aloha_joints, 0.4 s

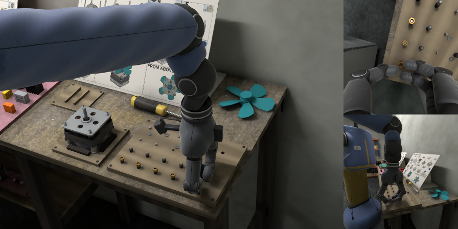R joints 110 27 -124 90 -66 18 81, 854 -192 13, -1 -1 -100, 34 94 -1, 4, tips 0 -15 159, 15 15 161, -15 8 160. Torso joints 576. Camera 787 -917 766, 2 79 -62, 99 -9 -7
[1.927, 0.477, -2.168, 1.565, -1.159, 0.314, 1.407, 0.03, 0.000, -0.015, 0.159, 0.015, 0.015, 0.161, -0.015, 0.008, 0.160, 0.576]

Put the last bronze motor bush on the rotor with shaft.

[1.926, 0.477, -2.167, 1.565, -1.159, 0.313, 1.407, 0.00, 0.000, -0.013, 0.157, 0.015, 0.011, 0.159, -0.015, 0.007, 0.159, 0.576]
